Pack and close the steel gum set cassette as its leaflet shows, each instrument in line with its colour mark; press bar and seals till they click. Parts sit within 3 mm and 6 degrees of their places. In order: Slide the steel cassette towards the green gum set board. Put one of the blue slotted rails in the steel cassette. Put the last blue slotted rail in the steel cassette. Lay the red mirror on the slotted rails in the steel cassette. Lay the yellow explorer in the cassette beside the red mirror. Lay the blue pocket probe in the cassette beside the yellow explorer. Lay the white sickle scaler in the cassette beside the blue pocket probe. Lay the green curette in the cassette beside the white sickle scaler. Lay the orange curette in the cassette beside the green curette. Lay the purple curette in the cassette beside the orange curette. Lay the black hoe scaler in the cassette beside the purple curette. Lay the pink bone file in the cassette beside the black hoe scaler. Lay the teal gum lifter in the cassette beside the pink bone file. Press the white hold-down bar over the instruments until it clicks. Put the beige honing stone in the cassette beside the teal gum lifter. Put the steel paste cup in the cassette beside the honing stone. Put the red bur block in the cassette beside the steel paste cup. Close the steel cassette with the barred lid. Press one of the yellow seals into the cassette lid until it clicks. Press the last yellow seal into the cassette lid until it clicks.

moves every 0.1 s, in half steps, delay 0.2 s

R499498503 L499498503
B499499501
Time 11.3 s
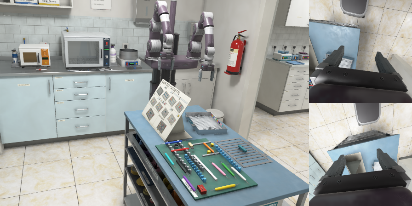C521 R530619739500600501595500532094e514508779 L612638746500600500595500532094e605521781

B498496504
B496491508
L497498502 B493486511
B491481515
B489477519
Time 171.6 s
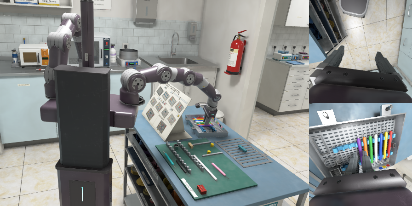C521 R600678639495596529473471592015e551585595 L400647643500600499400500503094e394531605

R492470429480472484500
R489480426477472484500
R488486424476472485500
R484492422478470488500
R481496417480468492500
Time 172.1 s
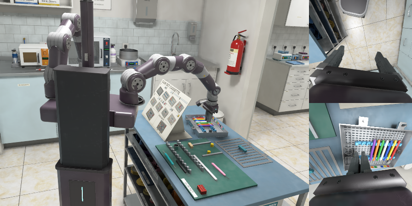C521 R598671623504599514450489586009e548568591 L400647642500600499400500503094e394531605

R478498412485466495500
R472498411489464498500
R467498409493462500500
R461498411494462502500
R456498414494462502500
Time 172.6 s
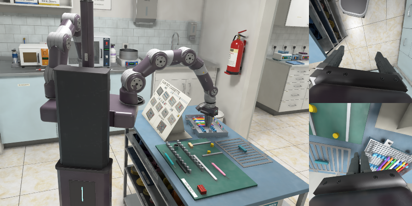C521 R593670601507600504426503567009e546559582 L400647642500600499400500503094e394531605

R452498419494462502500
R444500422494462502500
R439500425494462502500
R434500429495462503500
R430498434495462503500
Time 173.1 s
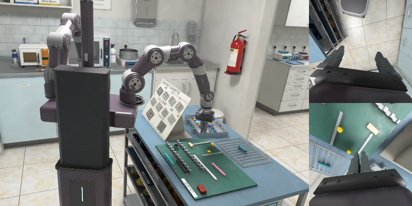C521 R579670578505600502406504534009e542552570 L400647642500600499400500503094e394531605

R426498439495462503500
R422500443497462502500
R420502447498462504500
R420502447498462504500
R421506449498462504500
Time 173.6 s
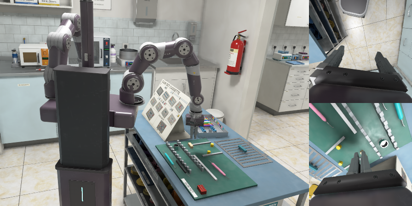C521 R562670564503600501400503503009e537547561 L400647642500600500400500503094e394531605

R419512450498462504500
R425520451497464502500e506508462 Le499500498
R438528460498468501500
R454532473501478502500
R473532484
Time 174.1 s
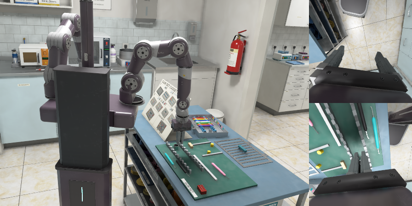C521 R543673551501600500405501470009e535548551 L400647642500600500400500503094e394531605

R488522493498498501500
R494510499
hold
hold
R499498498
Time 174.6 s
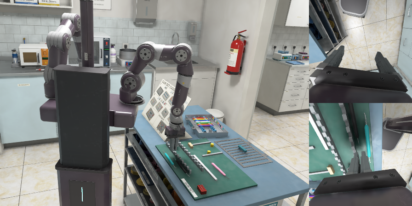C521 R538680548500600500407500463009e537552548 L400647642500600500400500503094e394531605

hold
hold
hold
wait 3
R498500501
hold
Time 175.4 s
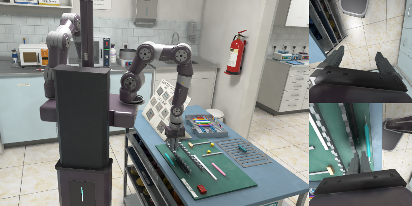C521 R538680548500600500407500463009e537552548 L400647642500600500400500503094e394531605

hold
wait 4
R497506499
R496516498
R496526498
R496530498
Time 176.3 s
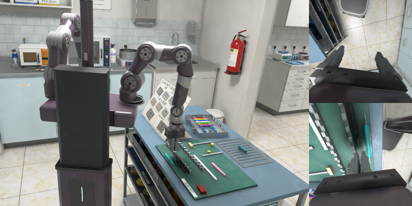C521 R538682548500600500407500463009e538554548 L400647642500600500400500503094e394531605

R496530498
R498528494
R502520489
R505510485
R507502481
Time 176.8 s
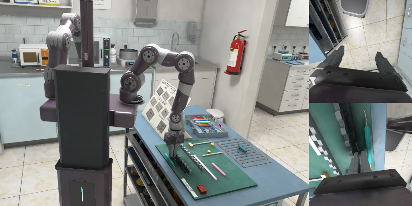C521 R538690546499600500407500463009e541562546 L400647642500600500400500503094e394531605

R508498480
R507498481
R506498480
R506498480
R506498480
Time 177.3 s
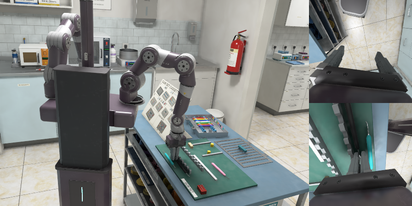C521 R540690542500600500407500463009e541563541 L400647642500600500400500503094e394531605

R507498478
R507498478
R507500478
R506500477
R508498473
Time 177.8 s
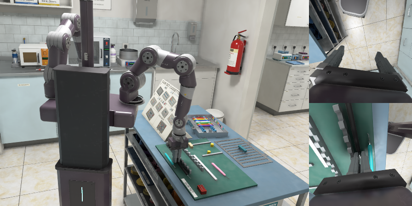C521 R542690536499600501407500463009e540563537 L400647642500600500400500503094e394531605

R510498472e503500479 Le499500498
R509498470e508500476 Le498500497
R509498470e508500476 Le498502497
R509498470e506500477 Le498502497
R508500473e506502480 Le498502497
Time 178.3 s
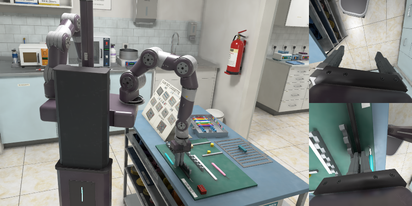C521 R545690528499600501407500463009e541563531 L400647642500600500400500503094e394532604

R507500478
R505498485
R499496496500500500497
R497496502
R496496505
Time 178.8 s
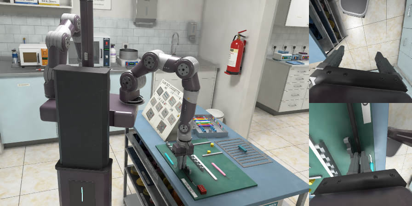C521 R547690524499600501407500463008e542563527 L400647642500600500400500503094e394532604

hold
R498498501500500500505
hold
R498498501500500500496
hold
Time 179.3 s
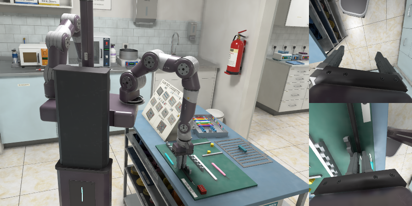C521 R547690525499600501407499463013e542563527 L400647642500600500400500503094e394532604

hold
R497482499
R497462499
R499438496502500503500
R503422491504500509500
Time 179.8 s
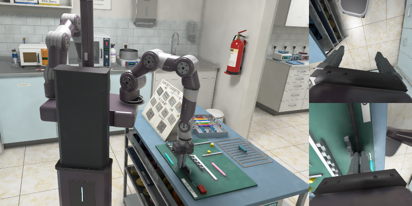C521 R547686525499600500407499463008e541559528 L401647642500600500400500503094e394532604

R520422468506500513500
R534438446505500516532
R537470440495500522500
R529500442483500528500
R522524454477500527500
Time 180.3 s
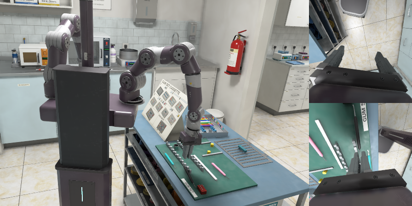C521 R554670514484599500408486463040e537549527 L400647642500600500400500503094e394532604

R516536466479500523500
R507540481488500515500
R502534492
R499520498
hold
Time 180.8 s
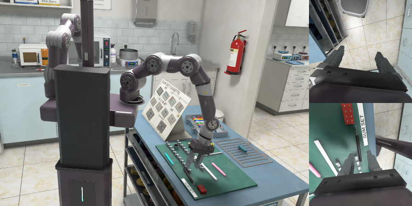C521 R557679507470595490411469466040e546562527 L401647642500600500400500503094e394532604

hold
hold
hold
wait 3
R499502498500502500478
R499508496500506500500
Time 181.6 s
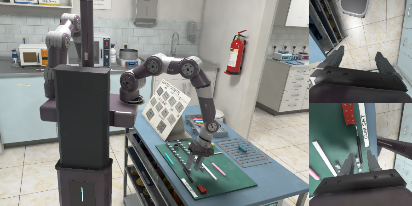C521 R557680507471595490411469466040e546563527 L400647642500600500400500503094e394532604

R497514492500508500500
R496520491499508498500
R493526493499506498500
R491530494
R491528497500502500500
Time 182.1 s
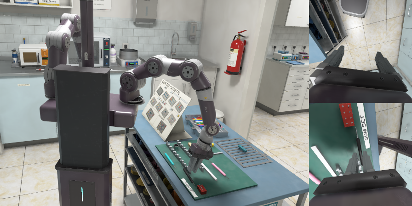C521 R556684506470595491409469471018e547567525 L400647642500600500400500503094e394532604

R492522498
R493514500
R494508499
R496506501
hold
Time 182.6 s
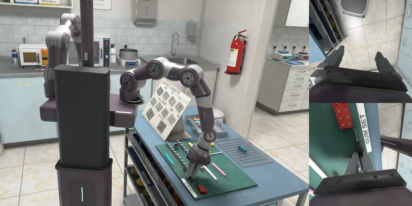C521 R555689505470595491409469472018e547571524 L400647642500600500400500503094e394532604

R496506501500500500483
hold
hold
hold
hold
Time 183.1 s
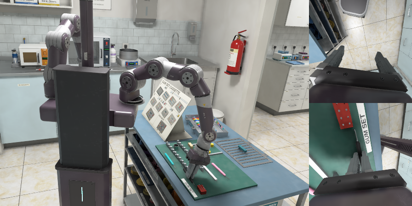C521 R555689505471595492409469472012e547571524 L400647642500600500400500503094e394532604

hold
R496488501
R497470502
R502440506499506498500
R508422519501512497500
R522424548499524496500
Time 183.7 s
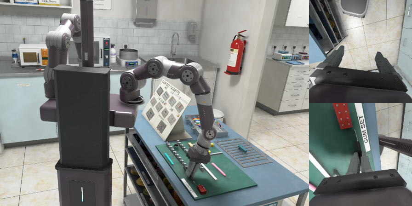C521 R555683505471595491408470474012e546566525 L401647642500600500400500503094e394532604

R536438577499532496500
R547460596501536494500
R552480605503538493500
R551492607503538493500
R551496607501538494500
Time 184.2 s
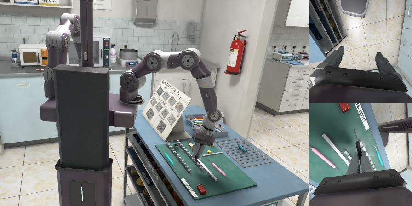C521 R565670525474597497403474500012e546555538 L401647642500600500400500503094e394532604

R551498607501538494500
R550498608504538495500
R550498608504538495500
R550498608504538495500
R548498610505538497500
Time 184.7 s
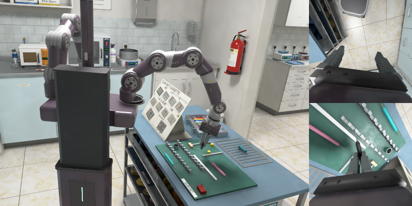C521 R578670553479598505408478533012e551557553 L400647642500600500400500503094e394532604

R548496610505538497500
R547496608506538498500
R544498610504538499500
R543498613504538499500
R540496612506538498500
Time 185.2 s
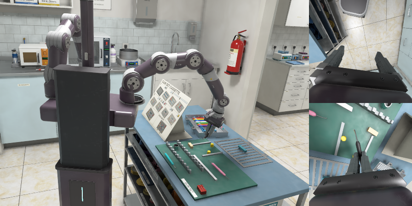C521 R592670584484598514427479565012e554563568 L400647642500600500400500503094e394532604

R536496613507538500500
R531496613507538500500
R523496614507538503500
R515498617507538503500
R503504618508538502500
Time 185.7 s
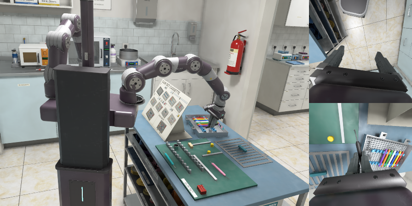C521 R600670614488597522453475585012e554571582 L400647642500600500400500503094e394532604

R494514611508538502500
R492530594509534503500
R493546569508528504500
R496546538506518501500
R498536516
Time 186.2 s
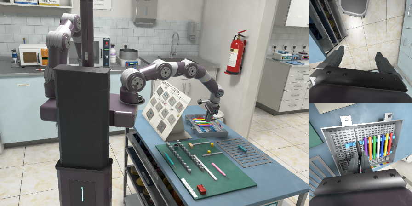C521 R599678638492595529481470593012e552584594 L400647643500600500400500503094e394532604

R498518504
hold
hold
hold
hold
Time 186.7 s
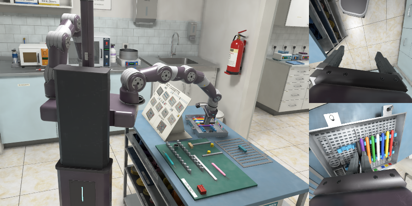C521 R600681639494595530482469593012e552588595 L400647642500600500400500503094e394532604

hold
hold
hold
hold
R498496497
hold
R498496497
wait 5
R499500498
R499504498
R499506498500498500500
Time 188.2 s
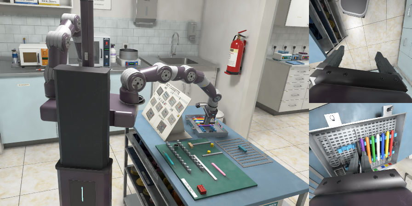C521 R600682639494595530482469593012e552588595 L400647643500600500400500503094e394532604

R499506498
R499506498
R499508498
R499508498
R499506498
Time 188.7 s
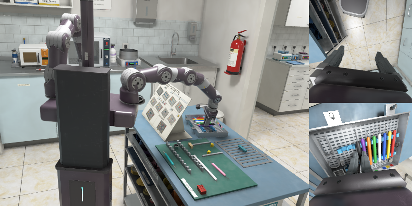C521 R600684639493595530481469593012e552592595 L400647643500600500400500503094e394532604

R498508497
R496508498
R497508499
R497506499
R498504497
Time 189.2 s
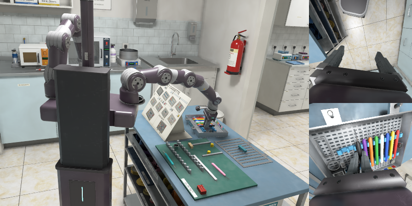C521 R600687639493595530481469593012e552595595 L400647643500600500400500503094e394532604

hold
R499498498
hold
hold
R496482498
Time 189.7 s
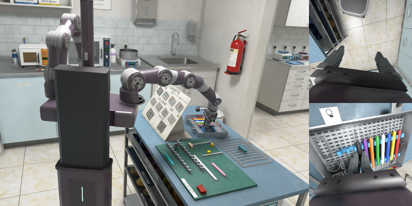C521 R600688639493595530481469593012e552596595 L400647643500600500400500503094e394532604

R498464497
R498442489
R496430476
R492430448500502500500e501460490 Le503496508
R491442420
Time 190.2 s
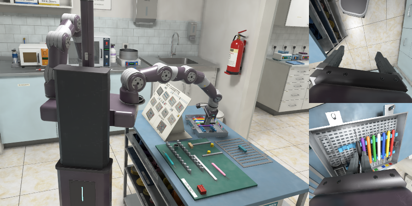C521 R600678637494595530481469593012e552584594 L400647643500600499400500503094e394532604

R488464398500504500500
R487482389
R482494389499504503500
R479498392
R473500393498502501500
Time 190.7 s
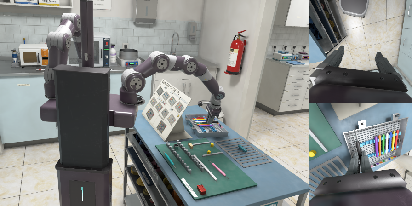C521 R597670610495595531484468594011e550570579 L400647642500600499400500503094e394531605

R466500393498502501500
R459500393498504501500
R454500397
R451506400498502501500
R452516405498504501500
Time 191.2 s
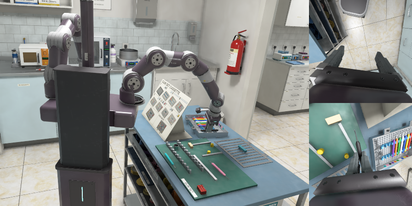C521 R588670583496595532487468594011e547562564 L400647642500600499400500503094e394531605

R458532422
R469542442
R481542467
R491534487499502498500
R497518495
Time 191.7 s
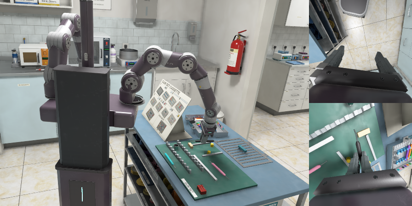C521 R580678568495595532488468594011e546565553 L400647642500600500400500503094e394531605

hold
hold
R497498499
hold
hold
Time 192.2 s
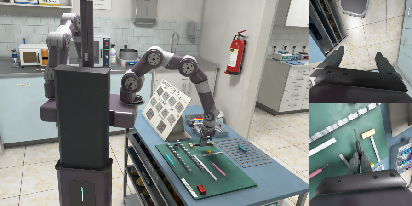C521 R580681567496595531489469594011e546567553 L400647642500600500400500503094e394531605

hold
R498498501
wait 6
R499506498
R498512497
R497520495
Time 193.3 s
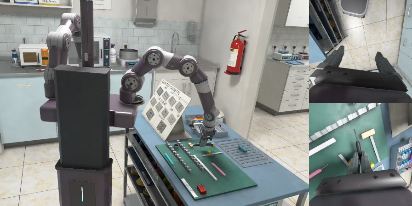C521 R580681567496595531489469594011e546568553 L400647642500600500400500503094e394531605

R499522496500500500500
R499522498
R499520498
R497514499
R497508499
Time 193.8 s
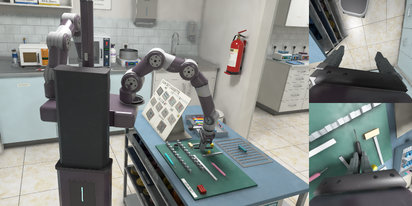C521 R580687567496595531489469594011e548573552 L400647642500600500400500503094e394531605

hold
hold
R499498498
hold
hold
hold
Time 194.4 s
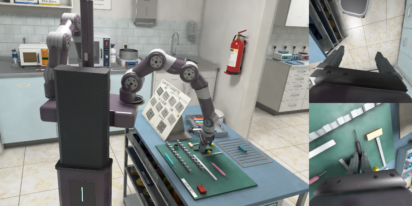C521 R580689567496595531489469594011e548574552 L400647642500600500400500503094e394531605

R497498499500500500514
R497498499500500500506
hold
hold
R499492498498500501500
R498484494496500501500
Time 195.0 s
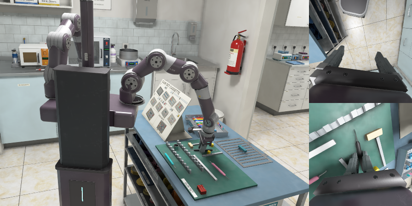C521 R580689567496595531489469594017e548574552 L400647642500600500400500503094e394531605

R499476491490500499500
R500474488482500498500
R501472487472500497500
R501466487466500496500
R499464491463500495500
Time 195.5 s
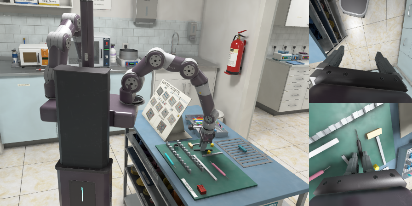C521 R580684565497598521489479597017e547567556 L400647642500600500400500503094e394531605

R498464501463500495500
R498470511462500496523
R496482519462500496500
R498494523465500497500
R498500523469500496500
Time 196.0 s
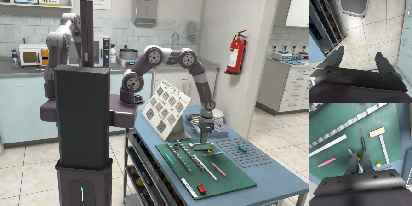C521 R580676565501599488488512599035e544560569 L400647642500600500400500503094e394531605

R496508519479500497500
R495516515
R497516509
R497508502
hold
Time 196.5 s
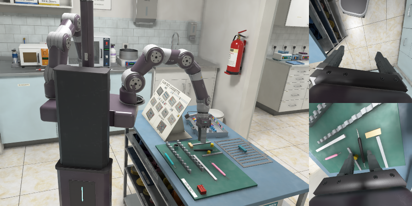C521 R580679570503595470489531595040e543565577 L400647643500600500400500503094e394531605

hold
hold
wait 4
R498506494500498500478
R498516489
R497526488
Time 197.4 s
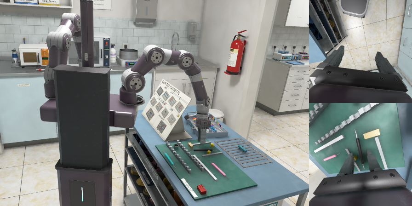C521 R580680570503595470488530595036e543566577 L400647642500600500400500503094e394531605

R498530487
R500530488
R500526488
R499518491
R498512494
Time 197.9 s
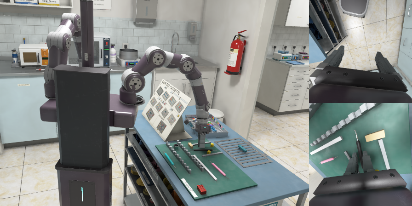C521 R580687567503595470488530595018e546572576 L400647642500600500400500503094e394531605

hold
hold
hold
R499500498500500500482
hold
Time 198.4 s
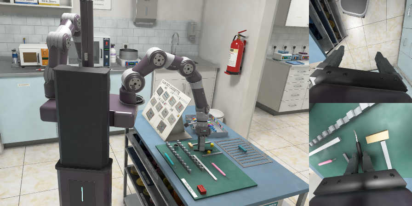C521 R580689566503595470488530595018e546573576 L400647642500600500400500503094e394531605

hold
hold
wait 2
R496486498
R497466499
R502440503503500501500
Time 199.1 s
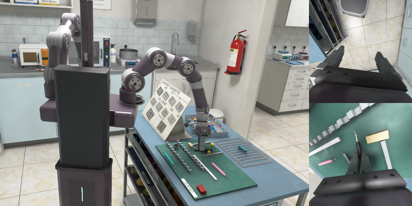C521 R580689566503595470488530595011e546573576 L401647642500600500400500503094e394531605

R508424512507498503500
R526424536514498503500
R545436561520498506500
R560460580523498506500
R567482590525498505500
